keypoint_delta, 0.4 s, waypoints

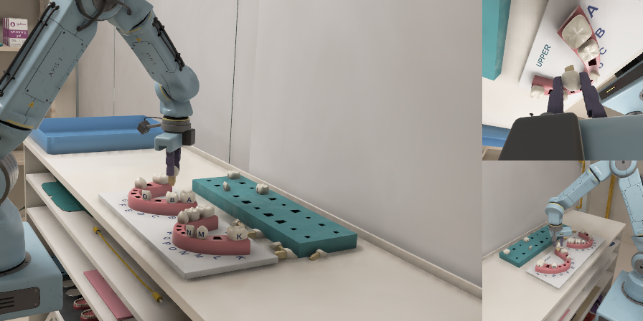R -135 360 1392, 1 100 0, -27 0 -96, 24. Base. Camera 471, 1 23 97, 100 -6 0

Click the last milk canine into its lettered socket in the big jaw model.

R472518461488499480509499521 B500500500
